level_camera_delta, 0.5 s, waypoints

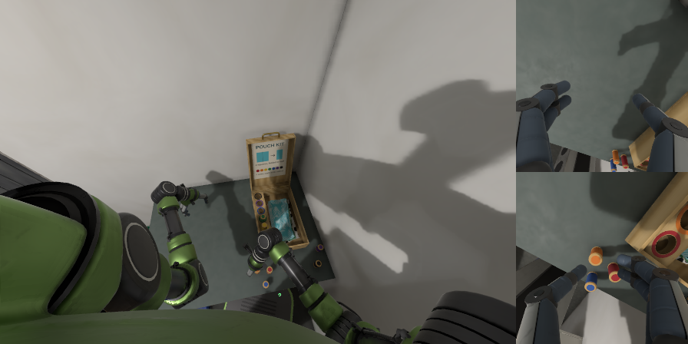R -1 910 124, 0 100 0, 64 0 77, 43, tips 0 -31 145, 12 30 146, -12 30 147. L -315 849 380, 0 100 0, 82 0 57, 89, tips 0 53 146, 12 -53 147, -12 -52 147. Base. Camera 1016, 0 82 58, 100 0 0

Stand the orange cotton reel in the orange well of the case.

R497562483500491500501t500499500i500500500m500500500 L500500500500500500501t500500500i500500500m500500500 B500500500
